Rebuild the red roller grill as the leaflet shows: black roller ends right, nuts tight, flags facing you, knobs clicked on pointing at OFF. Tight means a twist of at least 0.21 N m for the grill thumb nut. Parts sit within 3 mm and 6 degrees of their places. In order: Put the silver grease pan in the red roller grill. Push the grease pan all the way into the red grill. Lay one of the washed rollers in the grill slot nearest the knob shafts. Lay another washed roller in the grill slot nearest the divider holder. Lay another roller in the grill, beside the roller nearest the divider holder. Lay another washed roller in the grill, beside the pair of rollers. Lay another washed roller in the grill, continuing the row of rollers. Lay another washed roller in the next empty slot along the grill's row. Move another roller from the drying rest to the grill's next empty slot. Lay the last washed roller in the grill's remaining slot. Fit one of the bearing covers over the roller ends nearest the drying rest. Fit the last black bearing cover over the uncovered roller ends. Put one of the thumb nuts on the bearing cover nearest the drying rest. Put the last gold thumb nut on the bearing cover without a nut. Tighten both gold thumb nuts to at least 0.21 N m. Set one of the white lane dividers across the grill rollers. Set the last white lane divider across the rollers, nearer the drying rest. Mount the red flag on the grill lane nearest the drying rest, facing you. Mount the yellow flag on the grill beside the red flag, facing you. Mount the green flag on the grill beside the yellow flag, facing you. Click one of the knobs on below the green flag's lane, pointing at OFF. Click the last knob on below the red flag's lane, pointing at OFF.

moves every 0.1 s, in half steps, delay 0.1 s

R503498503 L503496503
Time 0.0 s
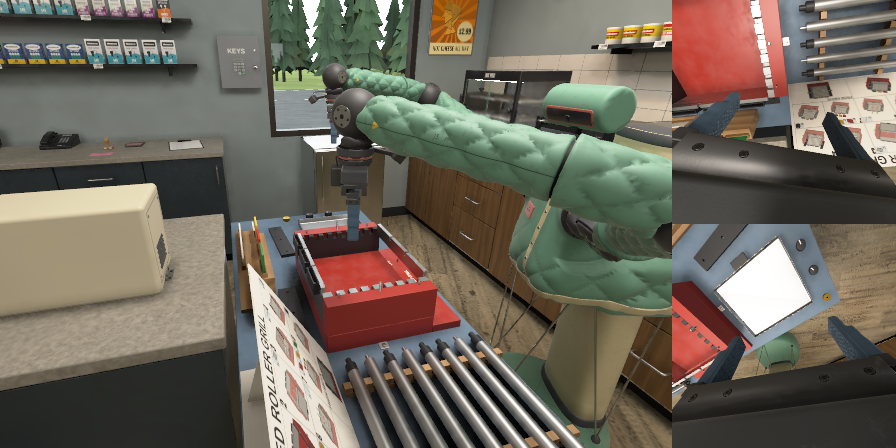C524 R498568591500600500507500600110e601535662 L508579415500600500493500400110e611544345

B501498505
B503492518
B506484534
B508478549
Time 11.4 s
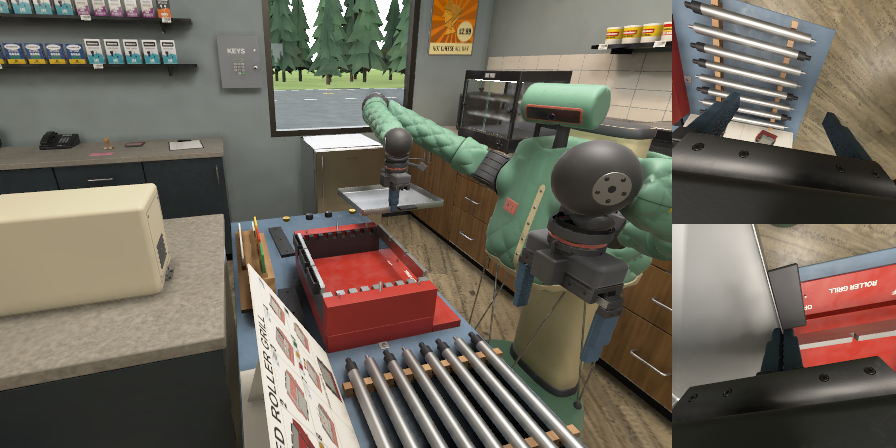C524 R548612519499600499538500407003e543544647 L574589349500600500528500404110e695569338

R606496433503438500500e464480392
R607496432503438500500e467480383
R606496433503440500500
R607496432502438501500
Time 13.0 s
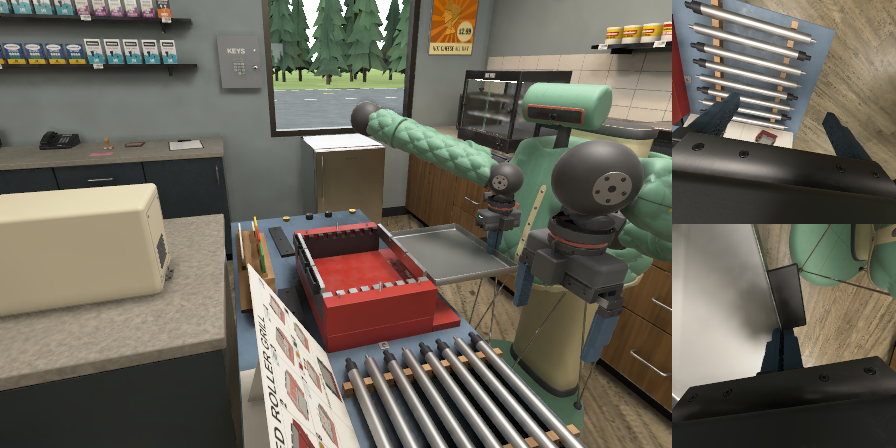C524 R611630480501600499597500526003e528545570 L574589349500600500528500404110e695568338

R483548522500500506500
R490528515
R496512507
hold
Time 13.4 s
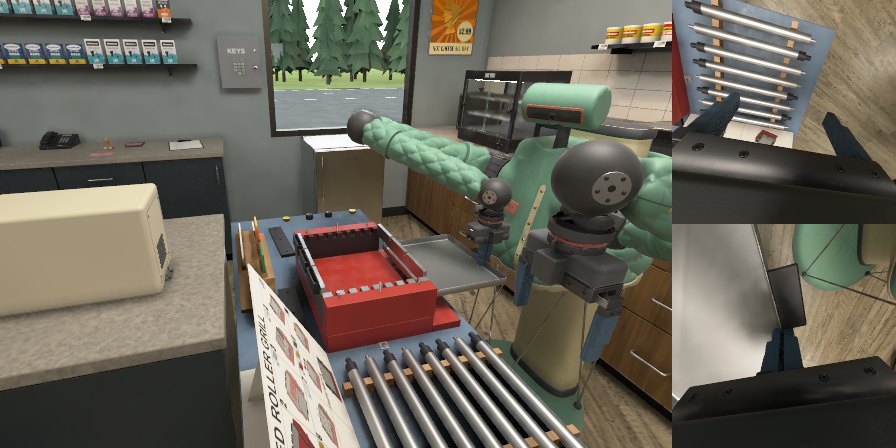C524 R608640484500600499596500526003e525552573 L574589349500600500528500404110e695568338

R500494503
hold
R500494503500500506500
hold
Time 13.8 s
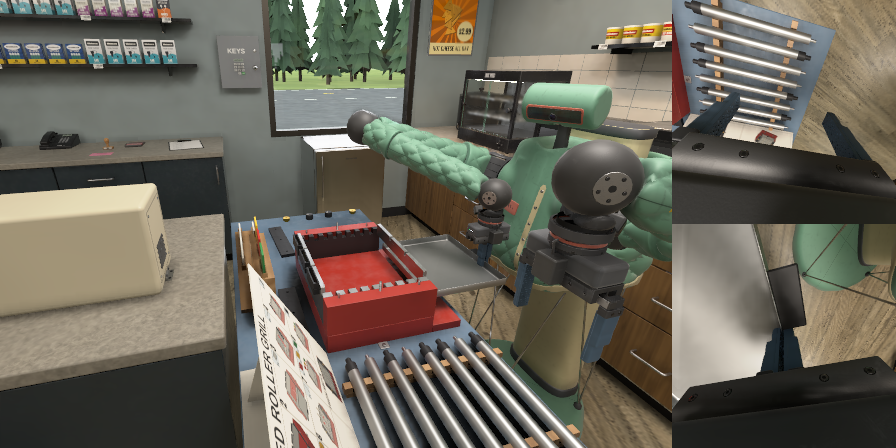C524 R608641484500600499597500526003e525553573 L574589349500600500528500404110e695568338

R499496504500500506500
R496496507
R492496506
R492496503
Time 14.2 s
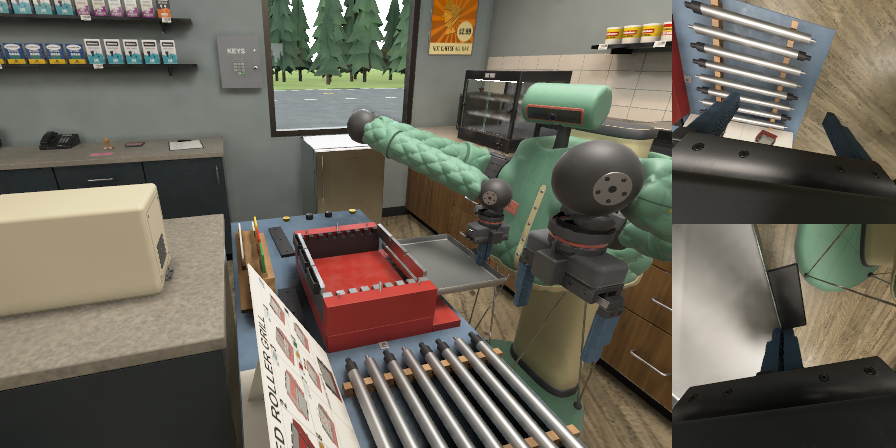C524 R607641485498600499597502526003e525552573 L574589349500600500528500404110e695568338

R492496501
R490496499
R490494499
R490494499500498506500
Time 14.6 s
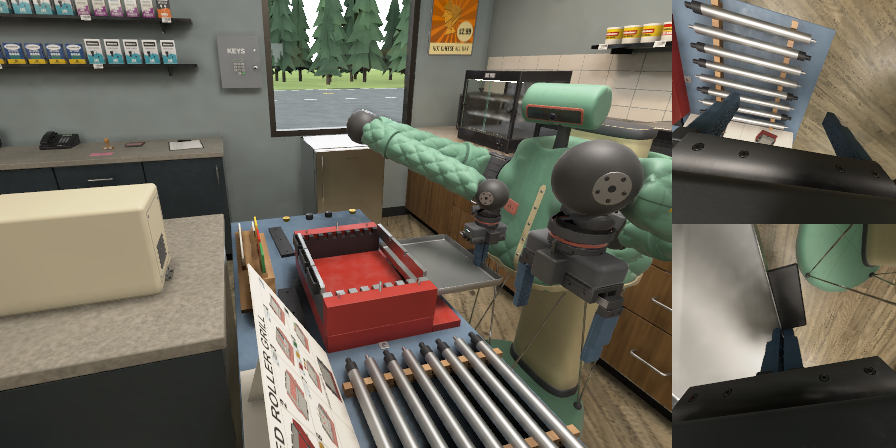C524 R605641484499600499596502526003e525553574 L574589349500600500528500404110e695568338

hold
R499496502
R499496502
hold
hold
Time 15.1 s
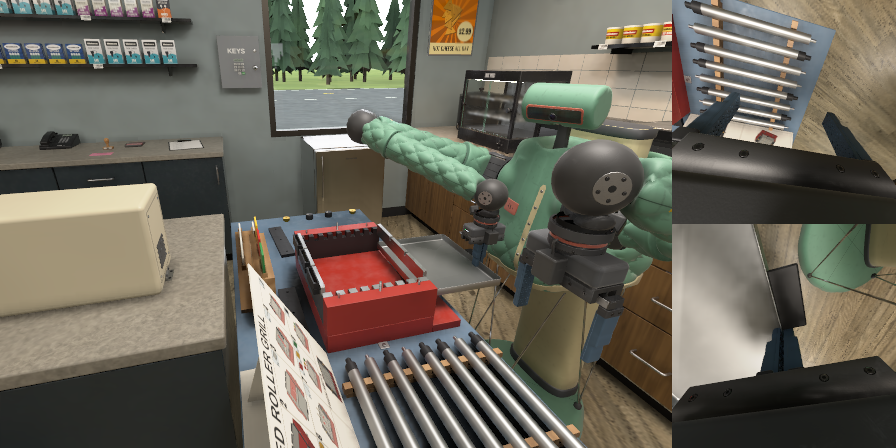C524 R604641484498600500596502527003e525553575 L574589349500600500528500404110e695568338

R483494498
R461496493e493508520
R447496488e492510527
R438496486e493510526
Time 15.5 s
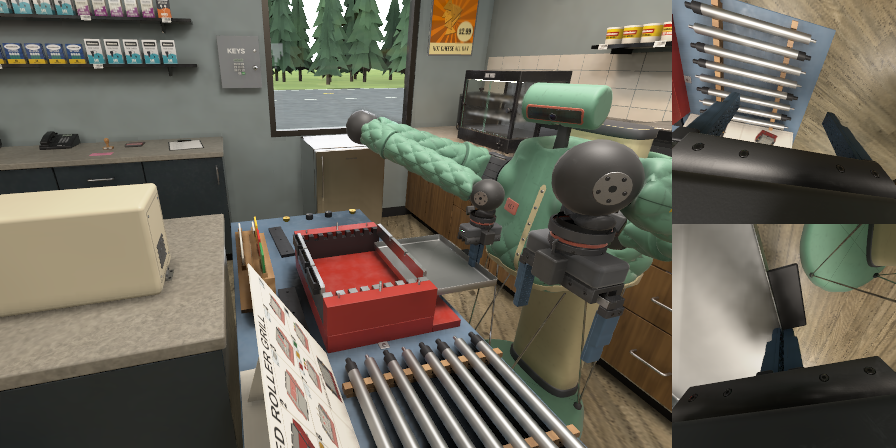C524 R600641483498600500596502527003e524554578 L574589349500600500528500404110e695568338

R435496483e493510523
R436496482e494508519
R435496483e494512516
R437496484e493512518
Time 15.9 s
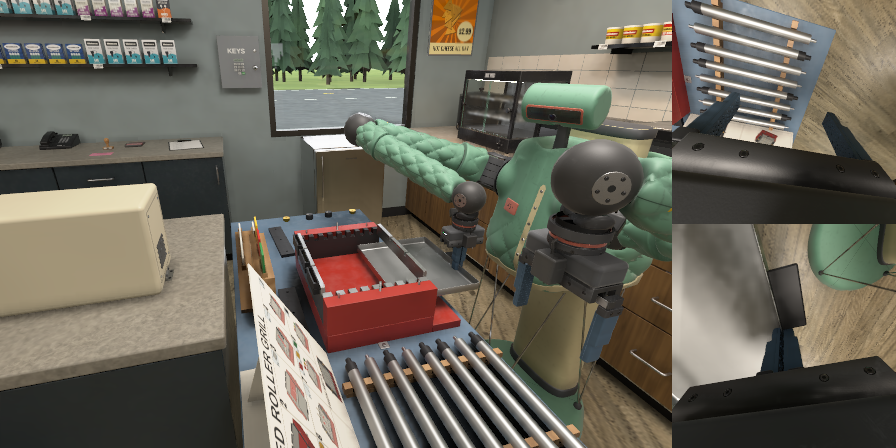C524 R586641479498600500596502527003e523556584 L574589349500600500528500404110e695569338

R437496484e495510512
R437496484e496510507
R442498487e496510505
R454500489e496508502
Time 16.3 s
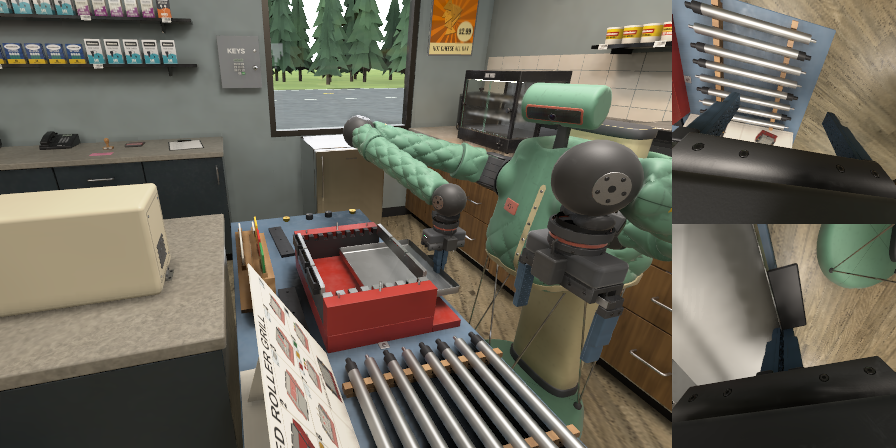C524 R571641475498600500596502527003e522559588 L574589349500600500528500404110e695568338

R468504494e497508497
R483506496e497508492
R493502499e497504495
R499500502500502500511e499502492
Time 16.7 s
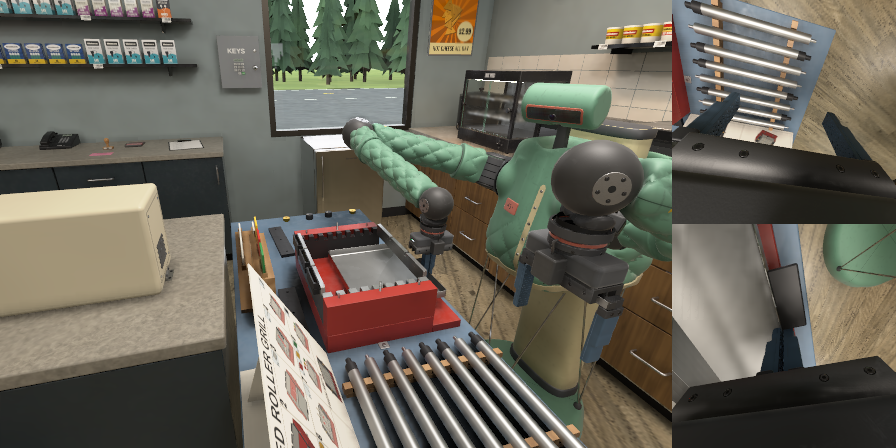C524 R564643473498600500596502527003e521561589 L574589349500600500528500404110e695569338

Re500502494
R503498503499500502500
hold
hold
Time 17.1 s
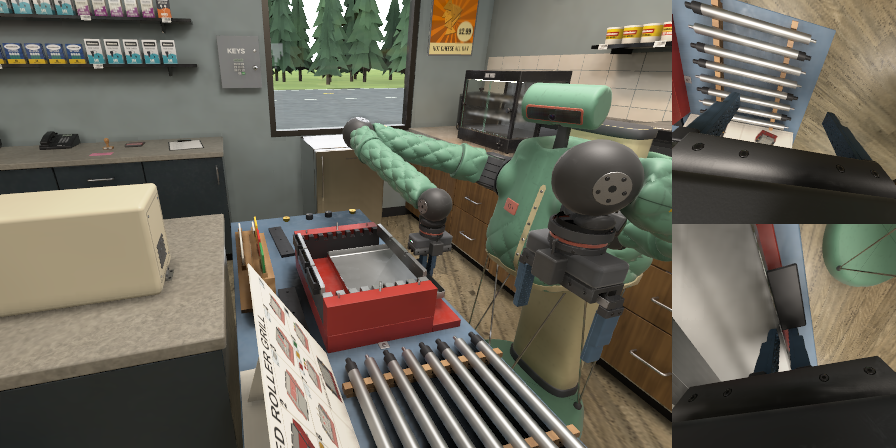C524 R563644473498600500596502527014e521561589 L574589349500600500528500404110e695569338

R500498503
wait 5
R504496501
hold
hold
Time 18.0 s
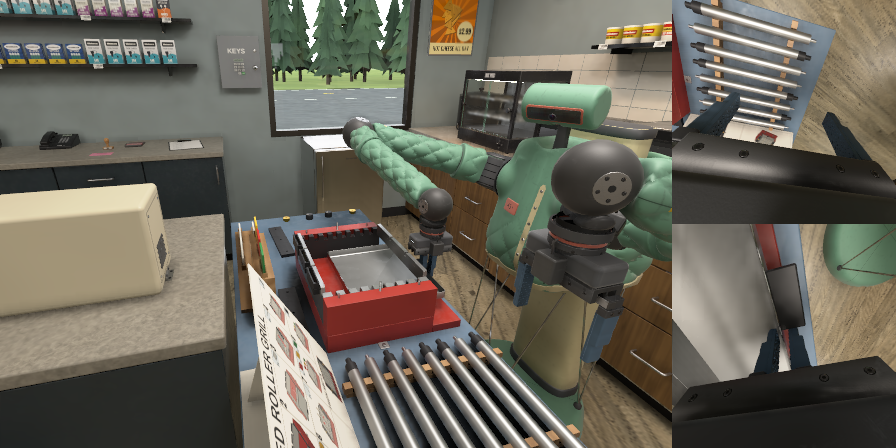C524 R563644473498600499596502527014e522561589 L574589349500600500528500404110e695569338

hold
R500478503
R502462504
R506464508499500504500
R512478513496500510486
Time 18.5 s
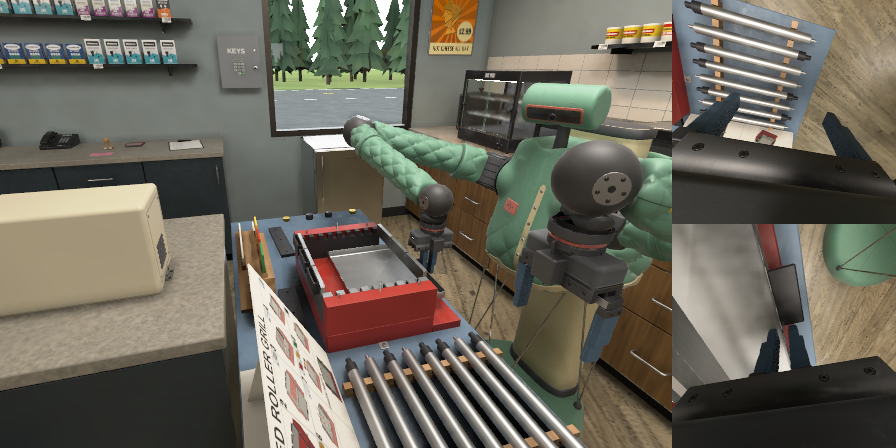C524 R564640473498600500596502527014e522559590 L574589349500600500528500404110e695569338

R520486523494500519500
R528492532492500527500
R534494537490500533500e515454492
R535496539491500532500e516454485
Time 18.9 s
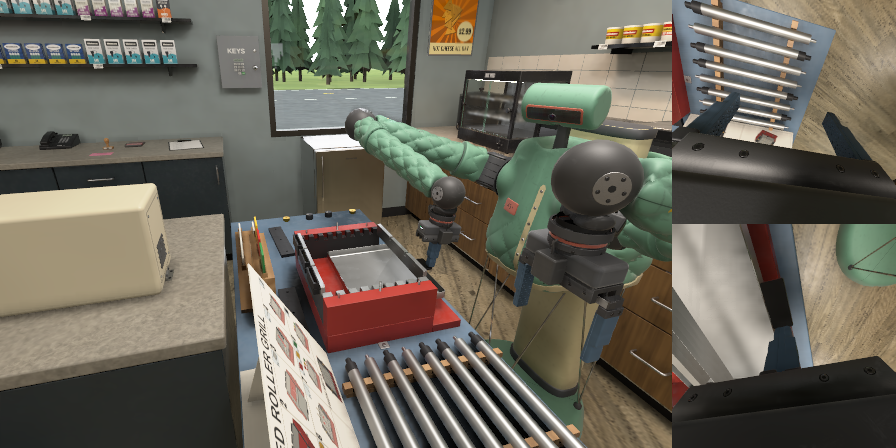C524 R567637477487599496596513526000e524552591 L574589349500600500528500404110e695569338

R528504535493500526500
R515514526494500519500
R500526518
R487530512500500503500
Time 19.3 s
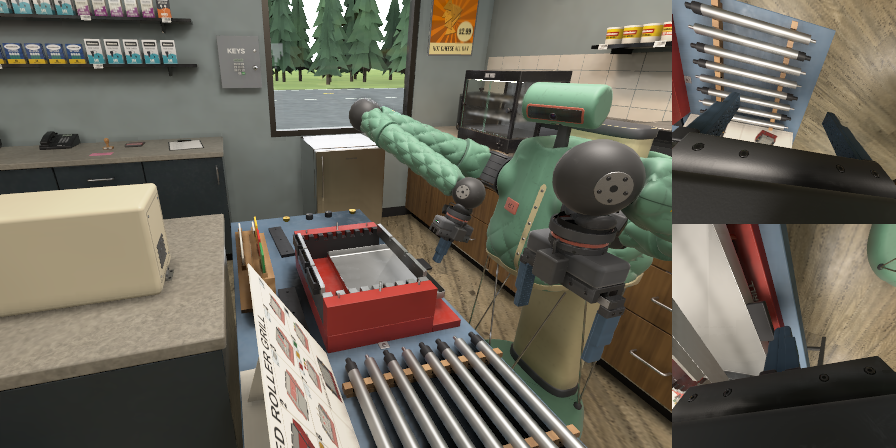C524 R573638484465593490590537525000e527545589 L574589349500600500528500404110e695568338

R478520504
R474504496
R467496492
R460496491e498508511
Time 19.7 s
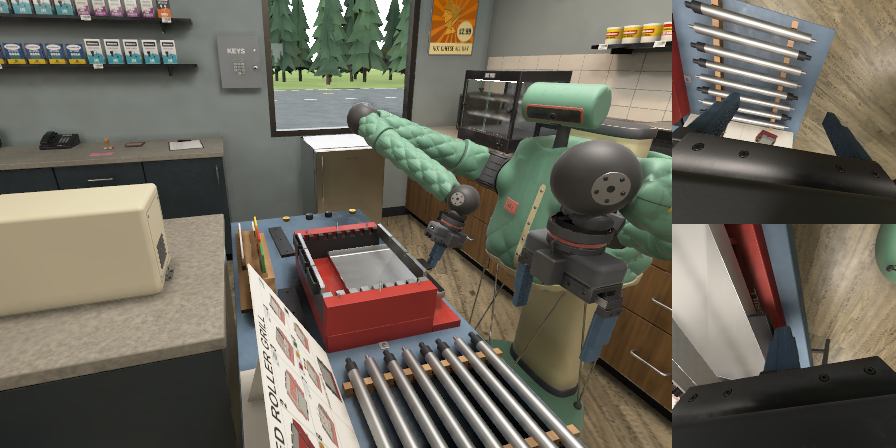C524 R569643485464593490589537525000e526548590 L574589349500600500528500404110e695568338

R454496489e498506511
R451496489e498510511
R454496489
R463496491
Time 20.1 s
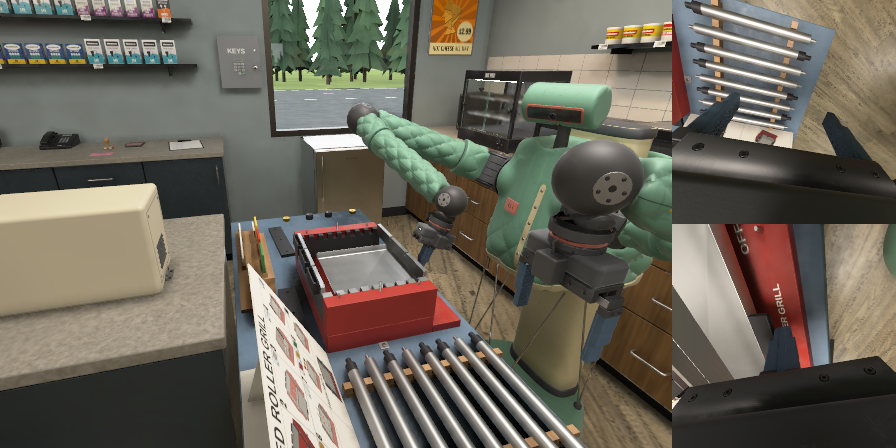C524 R560643483464593490589537525000e525549594 L574589349500600500528500404110e695568338

R471496493
R480496496
R484496497
R486496498
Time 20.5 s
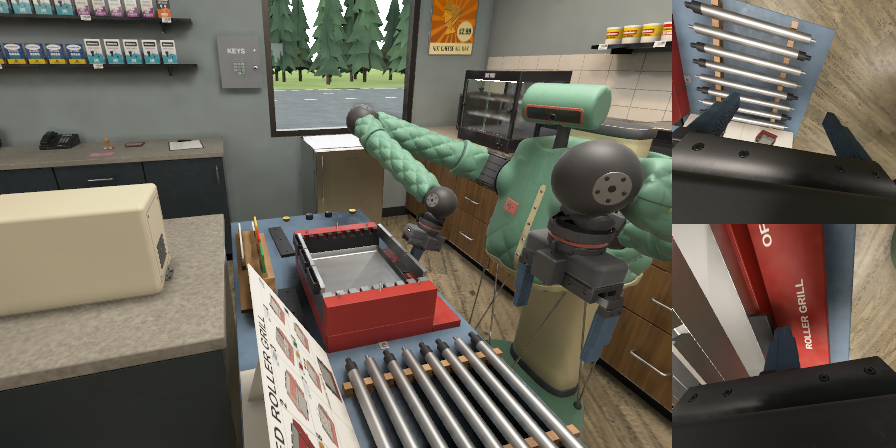C524 R552643480464593490589537525000e525550596 L574589349500600500528500404110e695569338

R490496499
hold
hold
R520490507 L495502506500508500460
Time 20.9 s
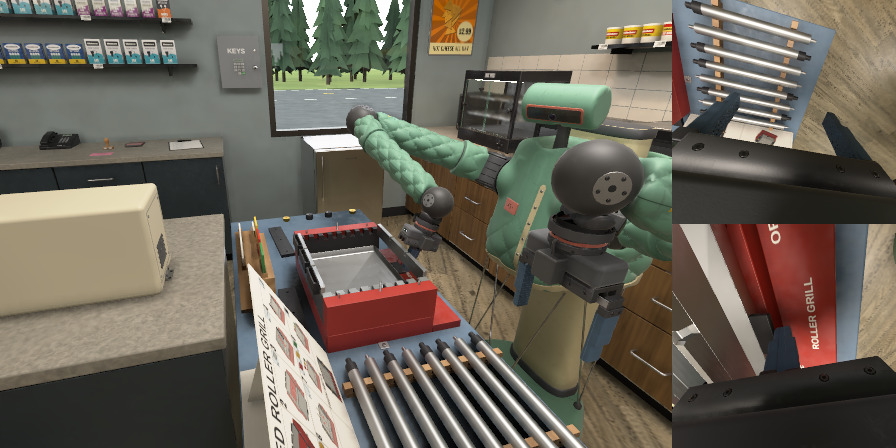C524 R549643480464593490589537525000e525551596 L574589349500600500528500404110e695569338

R538480512e504486490 L486510509500518500460
R538468512e507478492 L478518513499530502460
R526454510500500500540e509476502 L470526516499540502460
R515430508500500500540e515468510 L459534523500552500460
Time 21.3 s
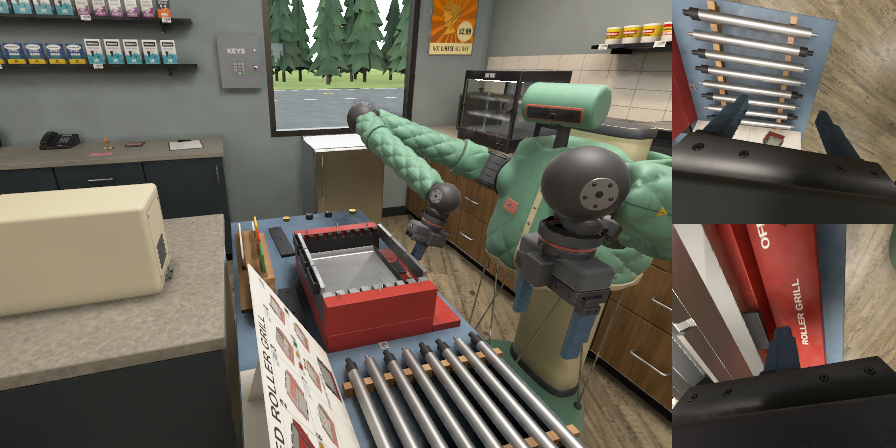C524 R555639481464593490589538525000e526547596 L571592351500600500515500401078e693568338

R505404504500500500540e521456518 L448542526500564500473
R499388504500500500540e524452524 L442550527499574502500
R493378508500500500530e526452531 L437556530499582502500
R476384519500500497500e525466548 L433558532500584500500
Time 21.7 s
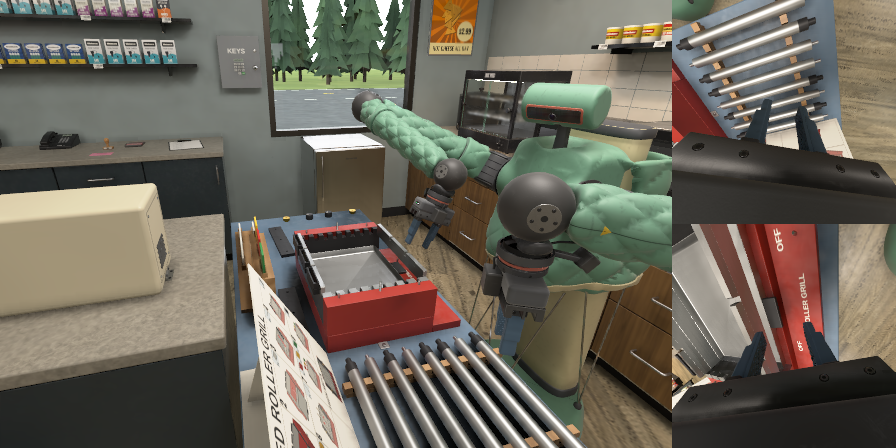C524 R556623482464593490589538525050e531537601 L562600355500600500476500403032e684565339

R458408533501500496500 L436556531500582500500
R433440550501500493500 L440552530499576502500
R415478561502498491500 L449540525500564503500e440494508
R403510569504498490500 L459534520502552501500
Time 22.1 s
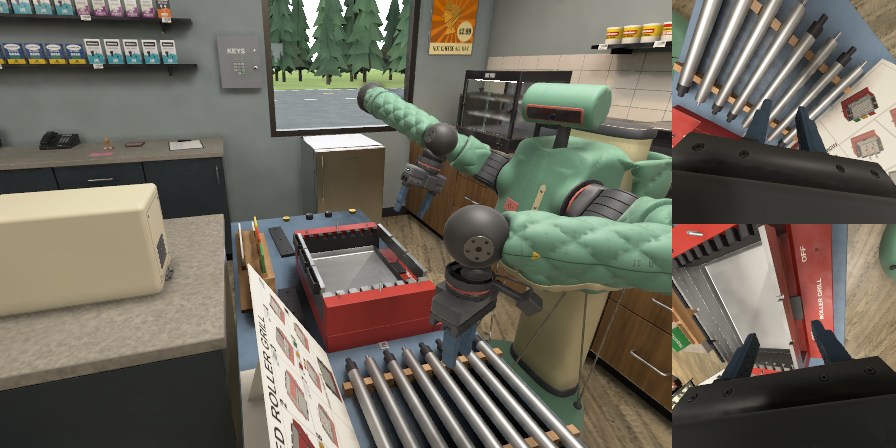C524 R547600488467594490590535525070e536533616 L546615362500600500420500441032e671563340

R401530571504498490500e495558570 L470526516500542500500
R404540567504498493500e496558563 L480518511499528502500
R405538566504498493500e498554557 L489508506499518502500
R404540567502498491500 L497500503
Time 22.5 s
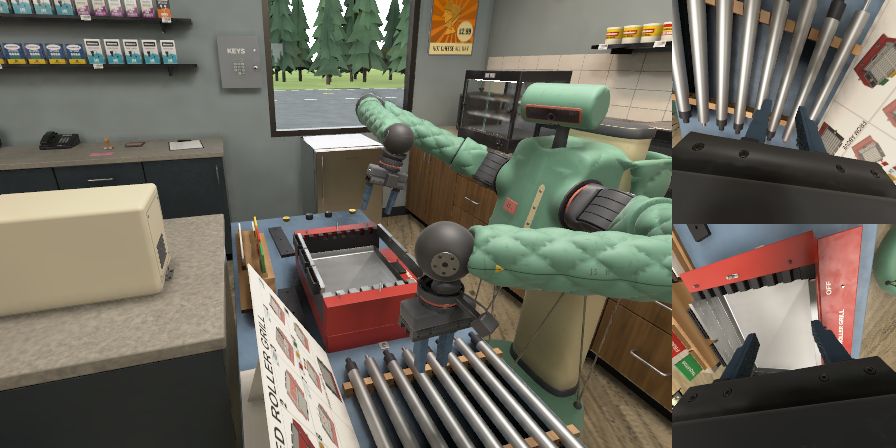C524 R525606503474596492592527528070e536544634 L538622365500600500405500470032e663562341

R405538566502498491500
R403542569504498493500
R404540567504498493500e499542528 L500498503
R405538569502500491500e500538524
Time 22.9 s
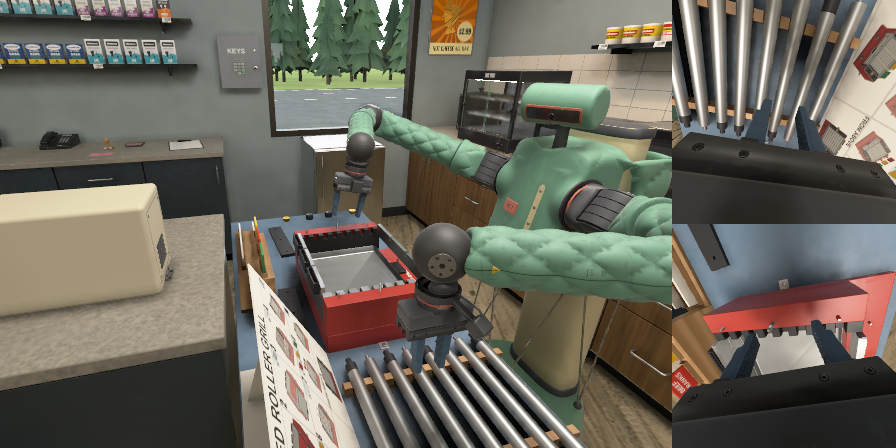C524 R504615518481598494593520530070e537556646 L538622365500600500404500473032e662562341

R404540567502500491500e497540519
R404540567504498493500e494538510
R404538567504498493500e490534499
R403540569502498491500e490532496 L503496503
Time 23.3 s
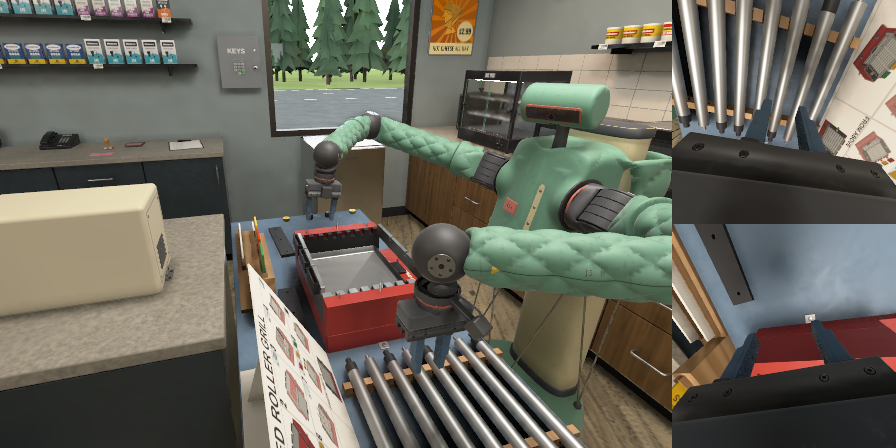C524 R483624532488599496594512531070e538564652 L537622365500600500404500473032e662562341

R403542569502498491500
R408546566504498493500
R412552561504498493500
R427562550502498494500
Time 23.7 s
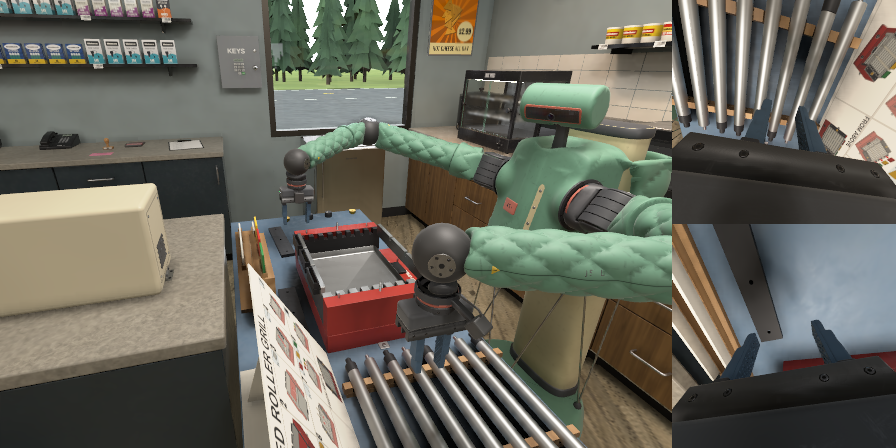C524 R461635547496600498594504533070e536570652 L538622365500600500404500473032e663562341

R442570542503500497500
R465560525
R485542511500500500500e487520481
R499520504
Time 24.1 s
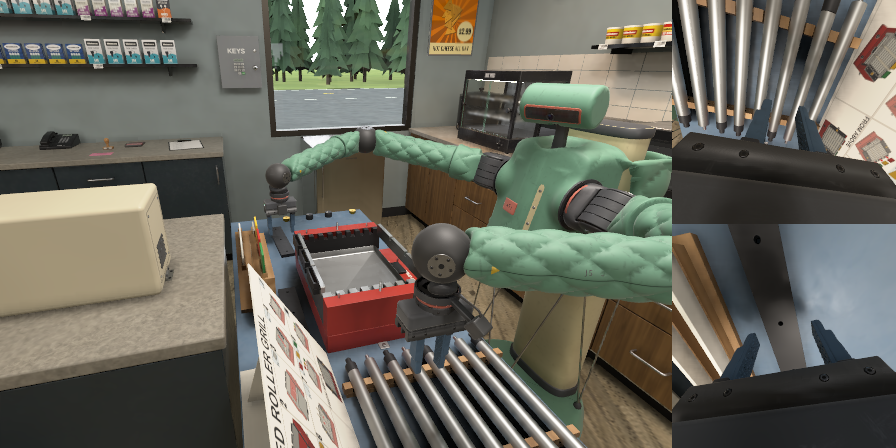C524 R448649556500600499594500533070e534578650 L537622365500600500404500473032e663562341

R503504500
R503498500
hold
hold
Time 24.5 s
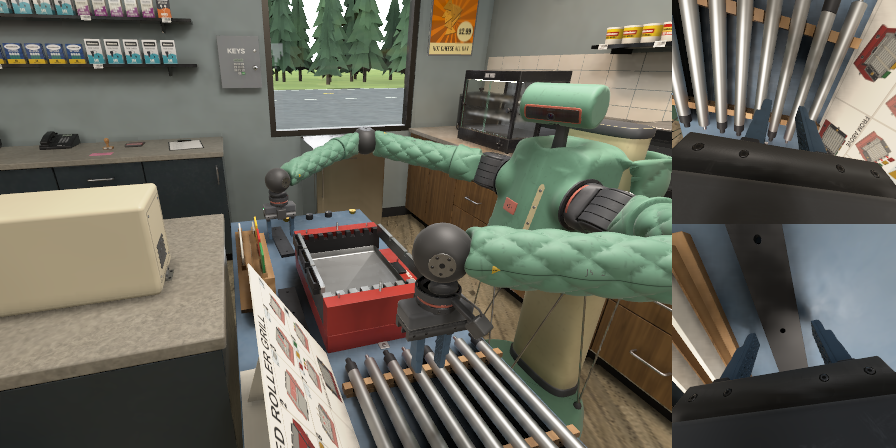C524 R448652556500600499594500534070e533578650 L538622365500600500404500473032e663562341

hold
L502522501
L502550501
L502578501e477522499
L503590503e477524499
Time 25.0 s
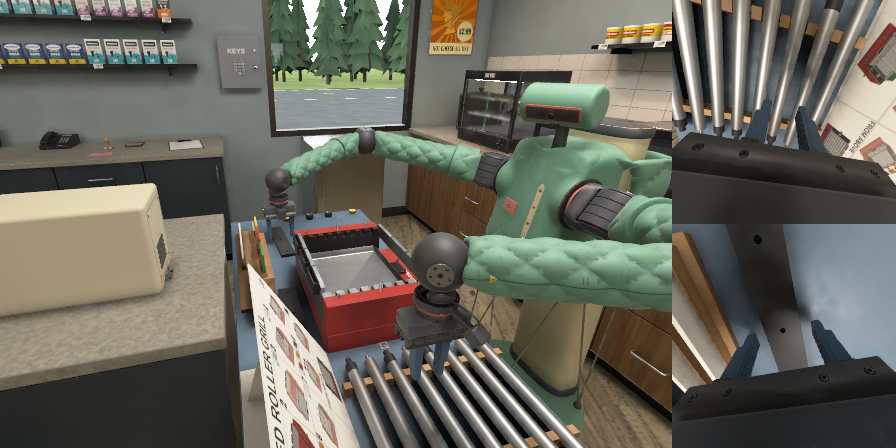C524 R448652556500600499594500534070e533578650 L537628365500600500404500473032e662564341

L503582503
L503558503
L503536503e484530497
L503526503e480528499
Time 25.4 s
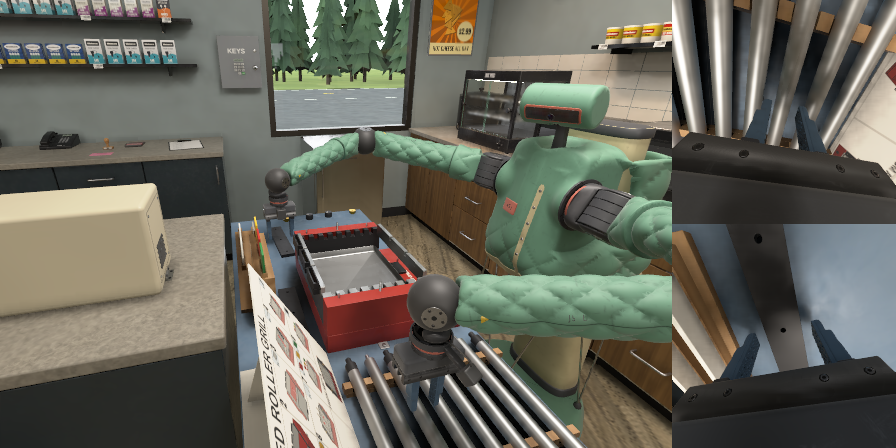C524 R448652556500600499594500534070e533578650 L538645365500600500404500473032e661569340

L502520501e482520500
L500516503e483510501
L502510501
hold
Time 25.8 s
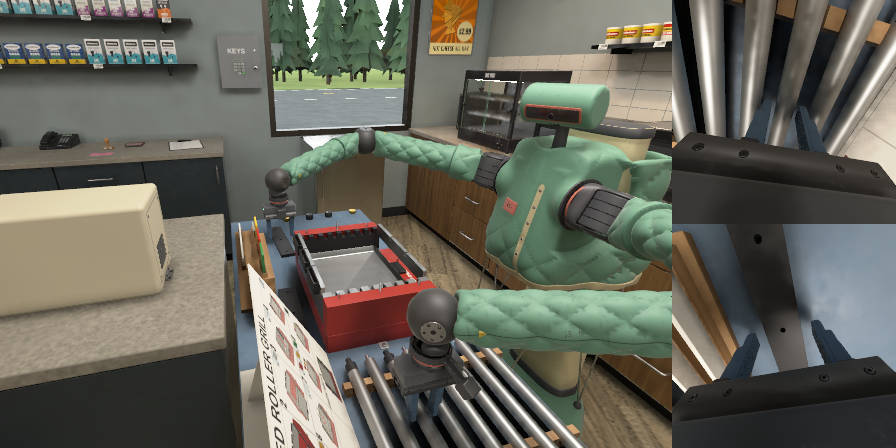C524 R448652556500600499594500534070e533578650 L538651365500600500404500473032e661574339

hold
L500496503500500500467
L500496503
hold
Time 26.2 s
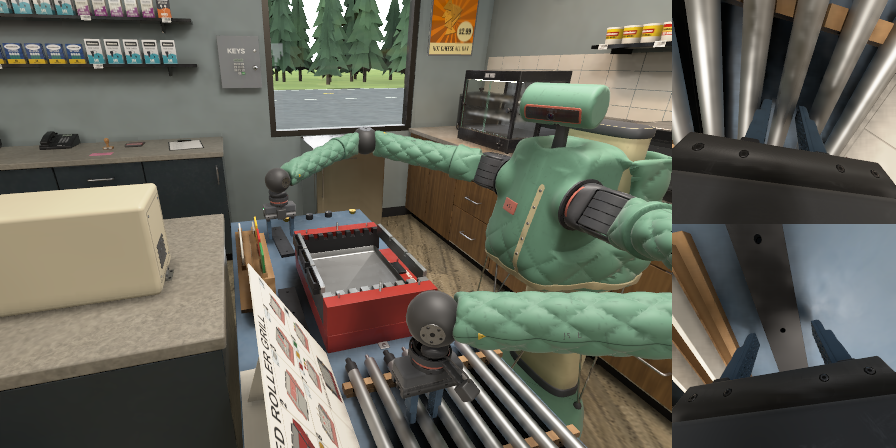C524 R448652556500600499594500534070e533578650 L538652365500600500404500473029e660574339

hold
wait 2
L503472503
L503444503
L502412507501500498500e489476506
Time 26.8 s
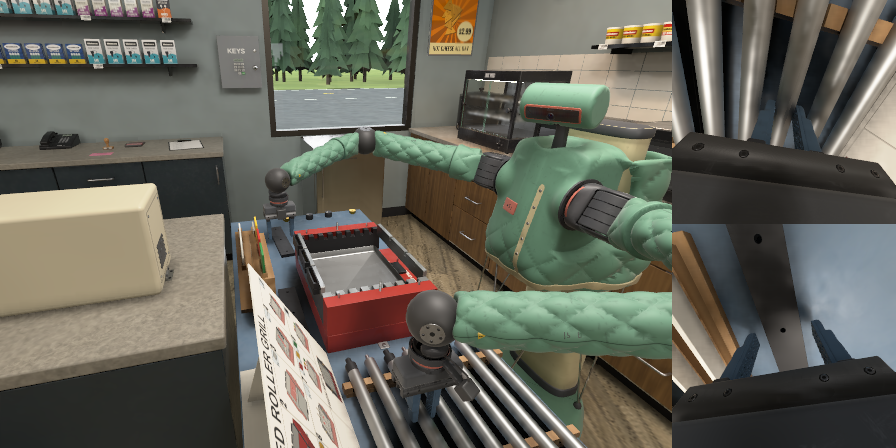C524 R448652556500600499594500534070e533578650 L538650365500600500404500473024e661574339

L501390514e482462511
L501378533502500494500e471456515
L501378551502500489500e460454518
L501390575504500483500e441450525
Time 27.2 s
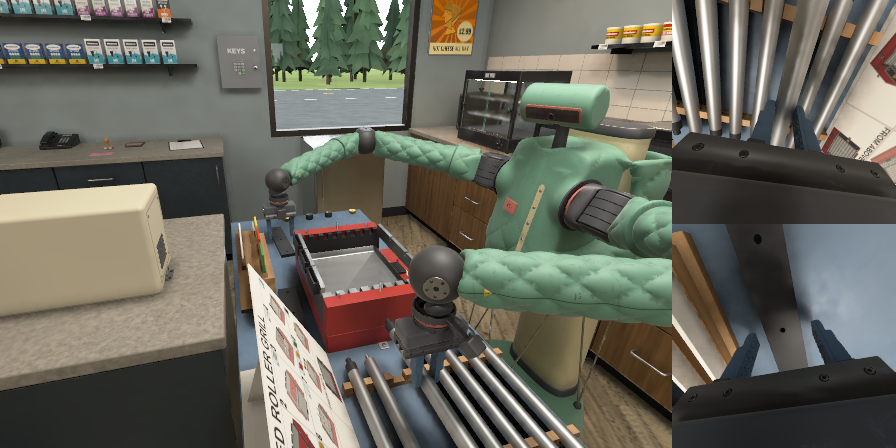C524 R448652556500600499594500534070e533578650 L538629368502600501404502473024e661567341

L504410596506500478500e427448532
L502430616507500474500e416448538
L502454626509500471500e405458542
L501474633508500470500e400468545
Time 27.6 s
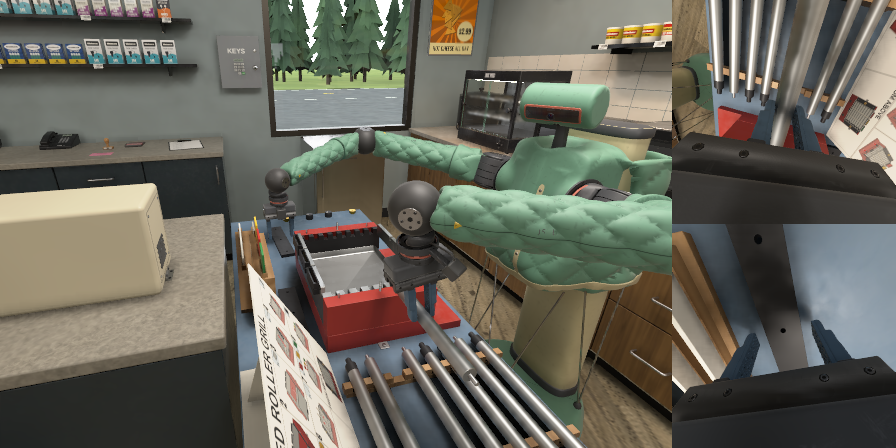C524 R448652556500600499594500534070e533578650 L538609388517598505405518473024e650555346

L502488637509500468500e396474550
L502502637509500468500e396482552
L502510637511500470500e393492555
L502514637511500470500e393498558
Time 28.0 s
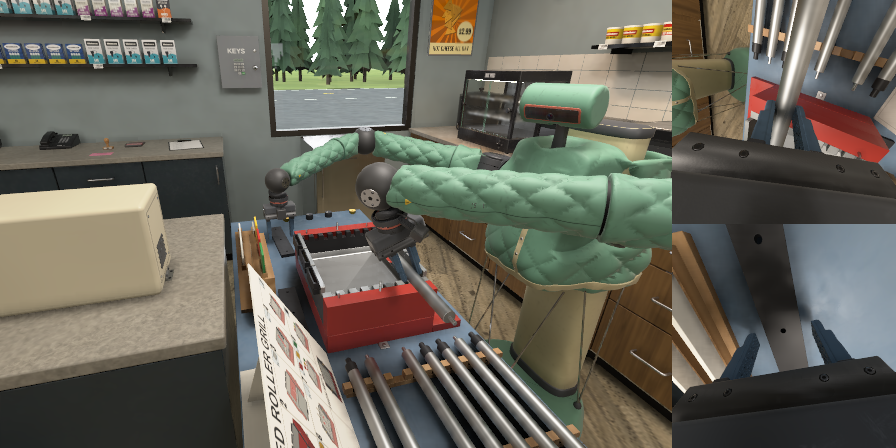C524 R448652556500600499594500534070e533578650 L538606417539592510412540475024e632549356

L502516637511500470500e391508561
L502520635508498470500e392512565
L500522630508498470500e395520568
L500524628509500471500e397530569
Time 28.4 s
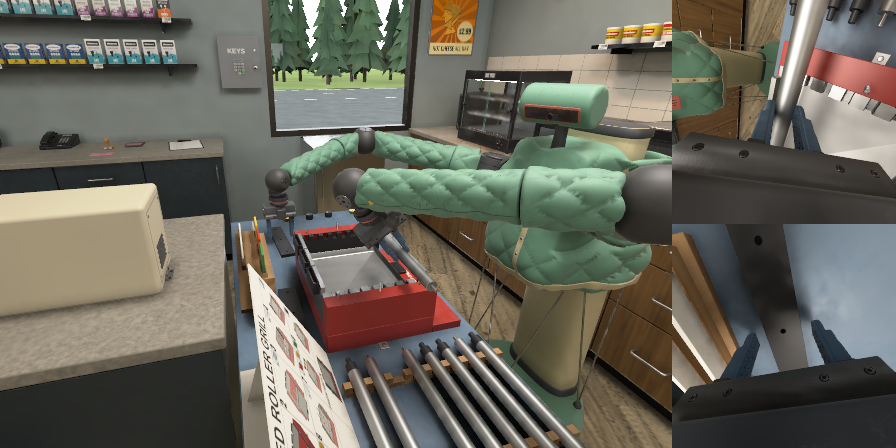C524 R447652557500600499594500534070e533578650 L538610443556581515422558478024e611548368

L501528623511500472500e401536571
L502528598508498478500e419536559
L503530572506498484500e438534547
L504532541504500490500
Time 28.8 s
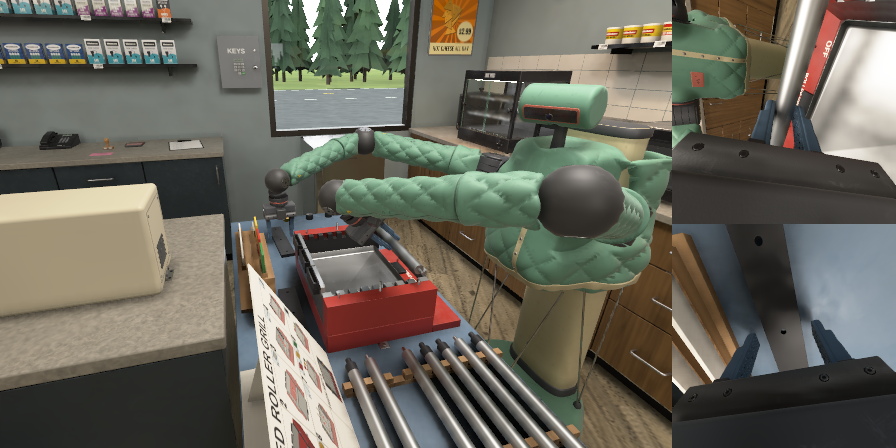C524 R447652557500600499594500534070e533578650 L538615470572567520436574482024e594552381

L502530515
L502516501
hold
hold
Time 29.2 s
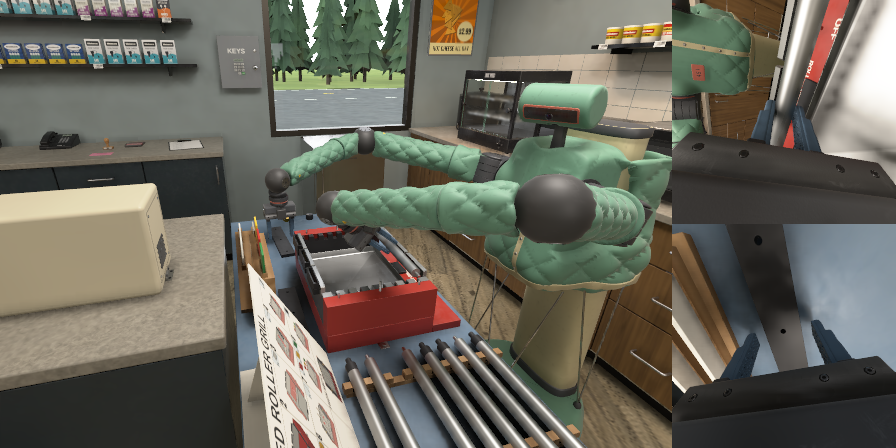C524 R447652557500600499594500534070e533578650 L538622477576562521441579483024e589556384

hold
hold
L501498496
L502498494
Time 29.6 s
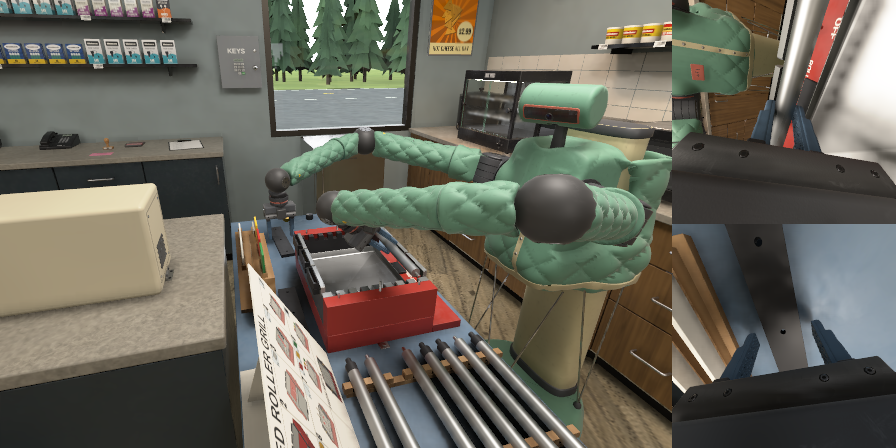C524 R447652557500600499594500534070e533578650 L538622477576562521440579483024e589556384

hold
hold
hold
L501508498
L500520497
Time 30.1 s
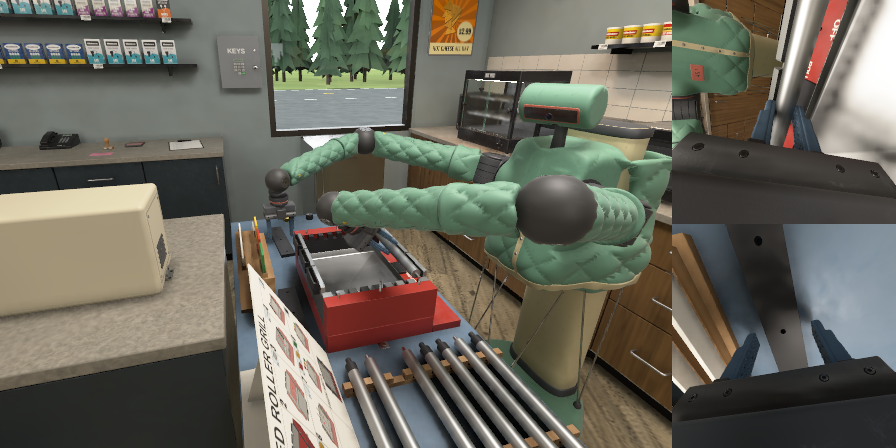C524 R448652557500600499594500534070e533578650 L538622477576562521440579483024e589556384

L500524497
L501518498e484518510
L503508500e486512509
Le489508509
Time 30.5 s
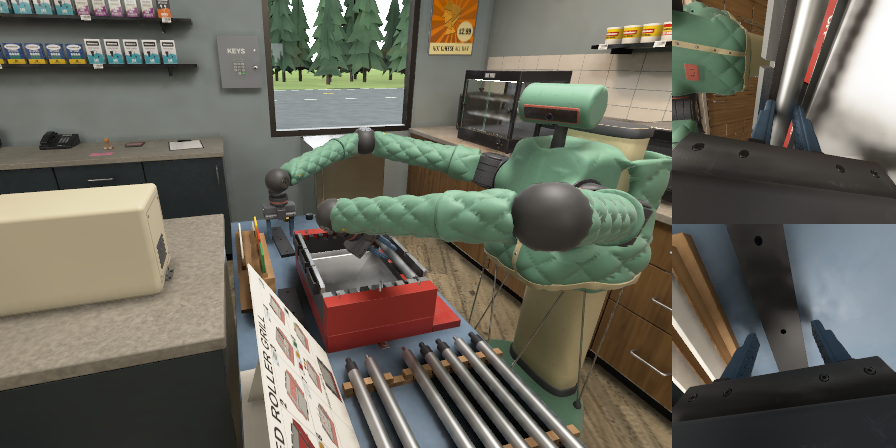C524 R447652557500600499594500534070e533578650 L538627477576562521441579483024e588559384

hold
hold
L503498497500500500510
L503498497500500500505
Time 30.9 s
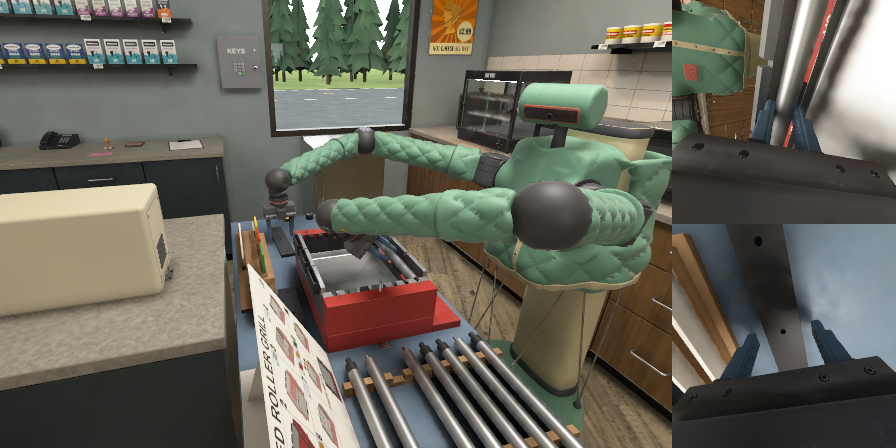C524 R447652557500600499594500534070e533578650 L538628477576562521440579483024e588559384

hold
hold
L503498500
hold
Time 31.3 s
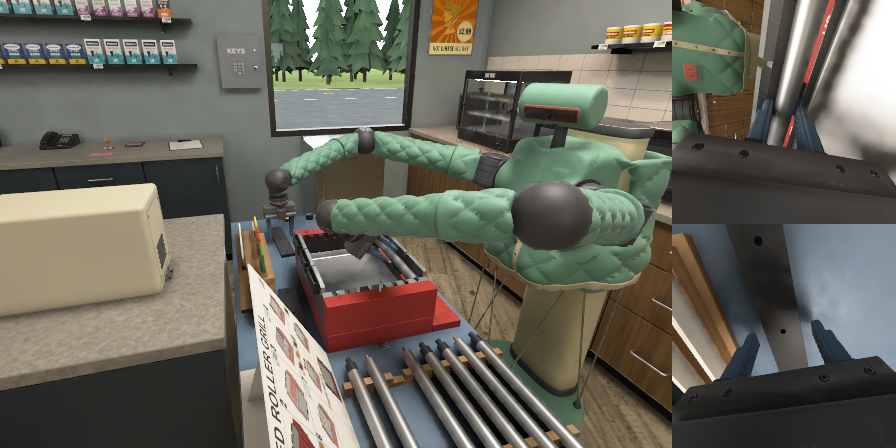C524 R447652557500600499594500534070e533578650 L538628477576562521440579483029e588559384

hold
hold
L485484492
L470470489
L474464490e484498518
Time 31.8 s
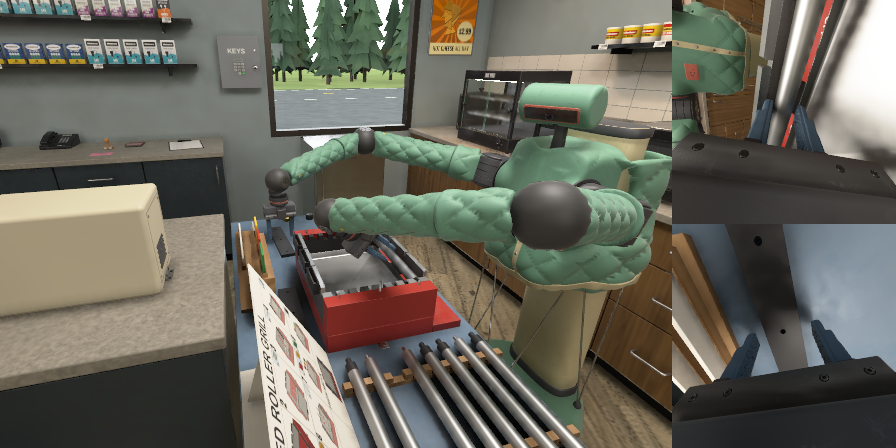C524 R448652557500600499594500534070e533578650 L535626476576562521440579483029e588559384

L489466488499500502504e494492510
L505462470499500507500e512486492
L517458444497500513500e536482471
L527462412494500522500e560480449
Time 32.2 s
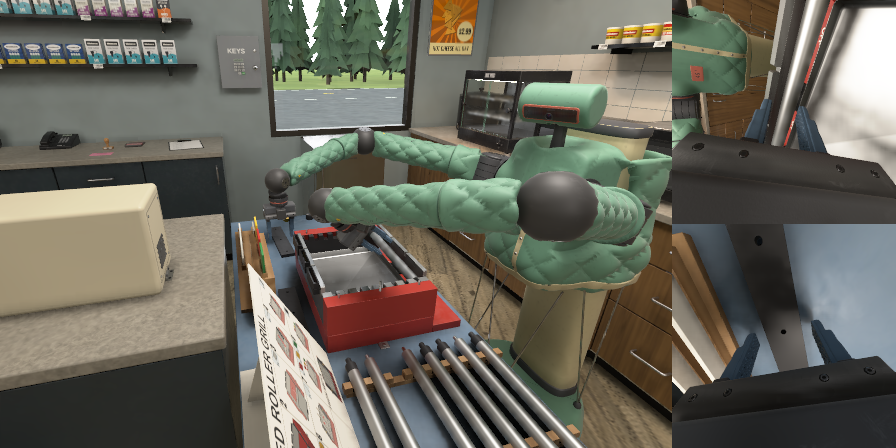C524 R447652557500600499594500534070e533578650 L533618471573565521438576483033e590555384

L532474387493500526500e578484435
L534484376492500530500e587492430
L535492374491502529500e592500431
L535496371489502530500e596508433
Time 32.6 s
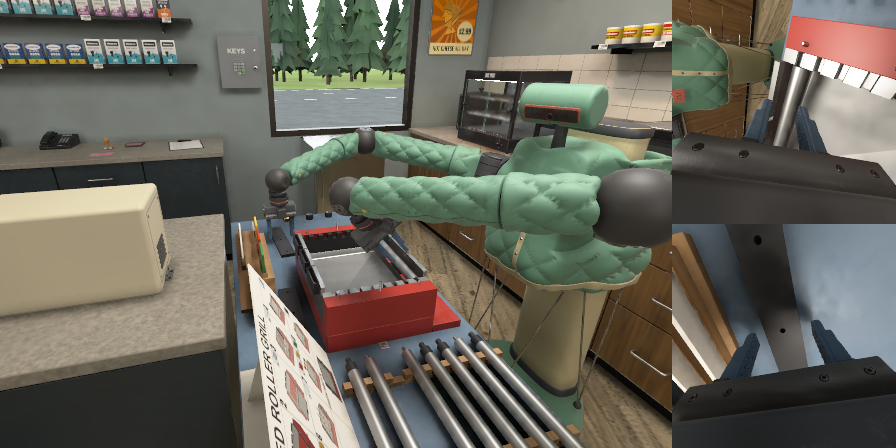C524 R448652557500600499594500534070e533578650 L540614446559579517424561479033e609550369

L534500373491500532500e596514438
L534502373492500530500e602520441
L535504371491502529500e601528445
L535506371489502530500e603536449
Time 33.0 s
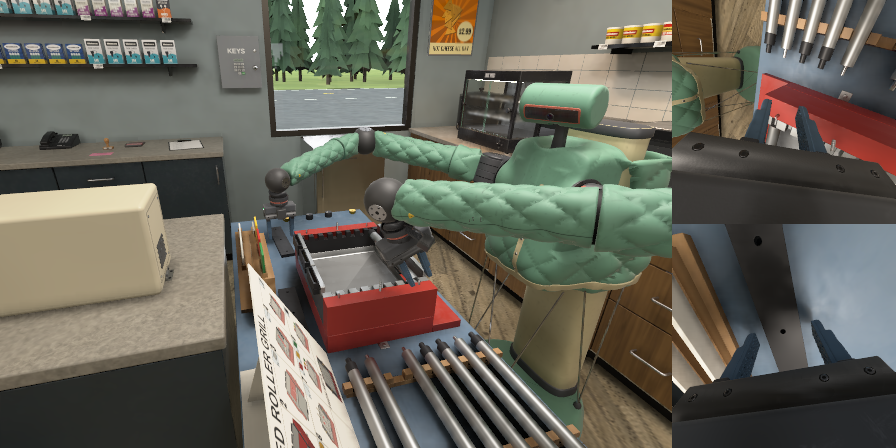C524 R448652557500600499594500534070e533578650 L546614422541590512413543476033e634552354

L533506374491500532500e603540455
L532510372491500532500e604546460
L531510379491500529500e597548468
L529514387490500526500e589550474
